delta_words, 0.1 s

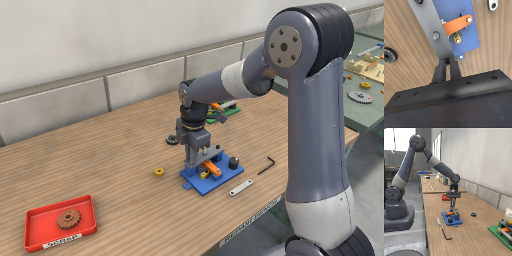R 28 562 608, 1 100 0, 54 -1 -84, 11. Base. Camera 641, 3 59 80, 100 -5 0

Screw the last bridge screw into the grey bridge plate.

R left 1 up 1 cw 28 close 11 B500500500
